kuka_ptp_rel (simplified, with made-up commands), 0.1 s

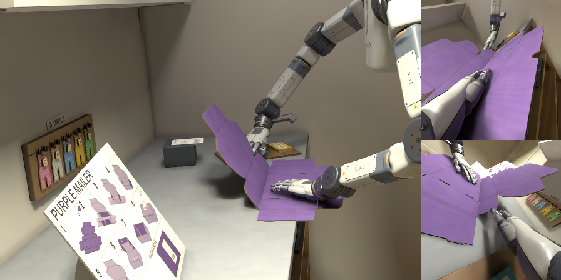R joints 58 53 -109 72 -12 33 60, 482 -260 790, 7 22 -97, 29 93 23, 30, tips 57 104 74, 26 143 97, 4 153 103, -18 145 97, -40 122 85. L joints -10 35 -48 98 -15 -4 32, 326 59 748, 29 -31 -91, -61 67 -42, 29, tips 55 -104 74, 27 -143 97, 4 -153 102, -18 -145 97, -40 -122 85. Torso joints 816. Base. Camera 248 1558 1335, 21 -95 -23, -98 -19 -8

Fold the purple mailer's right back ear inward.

R: PTP_REL {A1 -0.77, A2 1.68, A3 0.02, A4 1.76, A5 -0.18, A6 0.27, A7 -1.59}
R: GRIP(29.9)
R: SET_thumb({thumb_x -2.0, thumb_y 0.0, thumb_z 0.0})
L: PTP_REL {A1 0.01, A2 -0.04, A3 -0.02, A4 0.03, A5 -0.01, A6 -0.10, A7 -0.03}
L: GRIP(14.4)
